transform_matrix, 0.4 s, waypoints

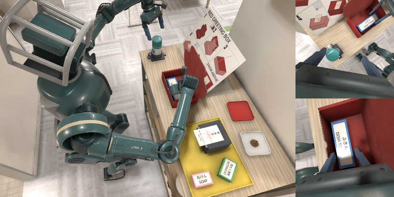R 503 -4 55, 1 42 -91, 100 -2 0, 59. L 459 289 227, 21 -26 -94, -77 -64 0, 110. Base. Camera 217 -519 878, 12 53 -84, 97 -25 -2
right matrix: 0.013 1.000 0.011 0.503 0.908 -0.016 0.419 -0.004 0.420 0.005 -0.908 0.055; gripper: 0.059
left matrix: 0.604 -0.768 0.214 0.459 -0.723 -0.640 -0.260 0.289 0.337 0.003 -0.941 0.227; gripper: 0.110
base: 0.000 0.000 0.000

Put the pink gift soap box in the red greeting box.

right matrix: 0.011 1.000 0.012 0.498 0.912 -0.015 0.410 -0.050 0.410 0.006 -0.912 0.116; gripper: 0.065
left matrix: 0.603 -0.768 0.214 0.459 -0.723 -0.640 -0.261 0.289 0.337 0.003 -0.941 0.227
